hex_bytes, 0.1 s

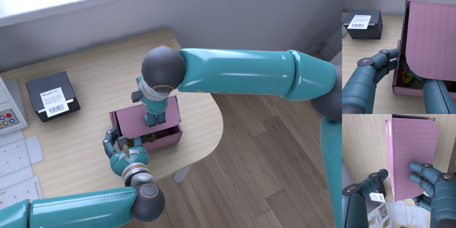R -1 553 313, -10 96 25, 38 27 -88, 38, tips 0 -28 146, 12 27 146, -12 27 147. L -74 634 269, -35 47 81, 92 0 40, 0, tips 0 7 145, 12 -6 146, -12 -7 146. Base. Camera 746, 9 88 47, 99 -11 0

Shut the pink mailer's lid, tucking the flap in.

7FE7EF85678E801800B0C800800800800800800800800800800800800800800800FFF800800800800800800800800800800800800
